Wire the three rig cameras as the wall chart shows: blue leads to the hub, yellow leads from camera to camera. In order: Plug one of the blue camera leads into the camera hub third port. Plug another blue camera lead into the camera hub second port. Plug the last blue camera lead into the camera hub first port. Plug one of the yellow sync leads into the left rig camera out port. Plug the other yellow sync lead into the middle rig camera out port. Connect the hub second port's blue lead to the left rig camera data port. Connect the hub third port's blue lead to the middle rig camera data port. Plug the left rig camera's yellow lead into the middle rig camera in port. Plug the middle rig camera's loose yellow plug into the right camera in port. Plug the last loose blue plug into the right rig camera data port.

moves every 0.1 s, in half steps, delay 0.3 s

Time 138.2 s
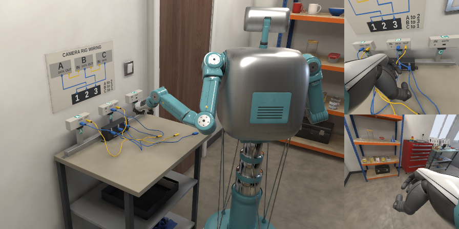C523 R699665745481582554595501532010t518530607i517565608m507544574e701670655 L468680662510584553599497487016t517476607i517433608m506457574e544658591

L520536504504540501500t501498500i500500501
L518536503506540502500t501492497i501507497m500500498
L518538503506540502500t500499500i500500499m499500500
L516538502504538501500t500500501i499496501
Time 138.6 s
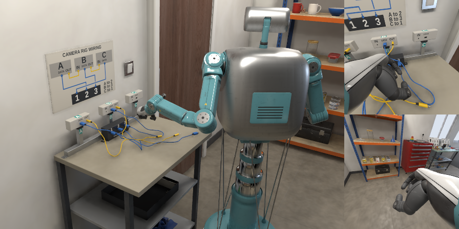C523 R699665745481582554595501532010t518530607i517565608m507544574e701670655 L473687662524583551592498460013t517474606i518435608m507457574e543654586

L516540502504540501500i499495502
L514540502504540501500
L512540501504540501500
L512542501502538501500
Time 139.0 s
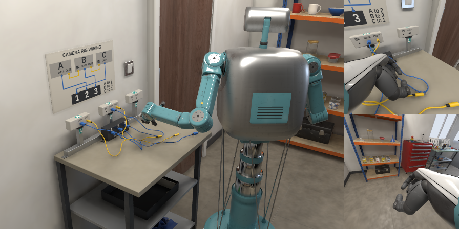C523 R699665745481582554595501532010t518530607i517565608m507544574e701670655 L477695663537581545577501436010t517472606i518435607m506457574e538652586

L512544501504536501500
L513544499502522501500
L511538499
L509524498
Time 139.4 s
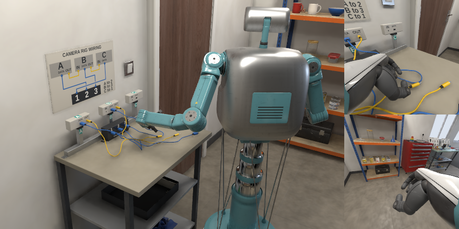C523 R699665745481582554595501532010t518530607i517565608m507544574e701670655 L480703662548580535556503417011t517472606i517434608m506457574e531653590

L502510499
hold
hold
hold
